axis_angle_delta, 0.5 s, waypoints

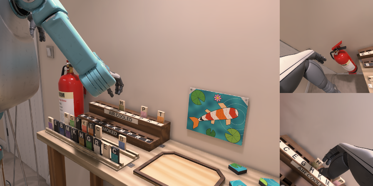R 407 -403 190, 18 -11 -98, 79 -58 21, 20, tips 14 29 124, 22 64 125, 4 64 125. L 409 -20 442, 0 0 -100, -100 0 0, 96, tips 15 12 123, 21 -106 124, 4 -106 125. Base. Camera -699 -619 489, 96 8 -26, 9 -100 3

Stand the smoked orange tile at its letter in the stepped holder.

right position: -11.8 8.4 -8.5; rotation: -0.61 0.14 0.78 1.3; gripper: 2.0; thumb: 0.0 0.0 -0.1; index: 0.0 0.0 0.0; middle: 0.0 0.0 -0.1
left position: 0.0 0.0 0.0
base: 0.0 0.0 0.0
